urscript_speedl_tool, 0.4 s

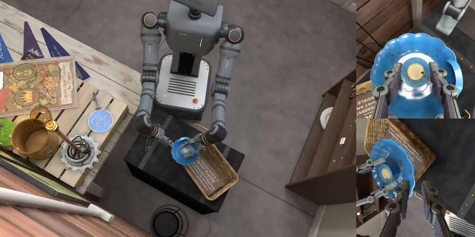R 45 1528 398, 55 81 -20, -77 58 26, 20. L 139 1546 367, -59 79 -18, -28 1 96, 43. Camera 2359, 6 94 33, 100 -6 0

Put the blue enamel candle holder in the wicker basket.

speedl(in_tool([0.000, 0.027, -0.055, 0.00, 0.00, 0.00]), a=5) # right
rq_move(207) # right
speedl(in_tool([-0.063, -0.071, -0.037, 0.31, 0.01, -0.38]), a=5) # left
rq_move(174) # left
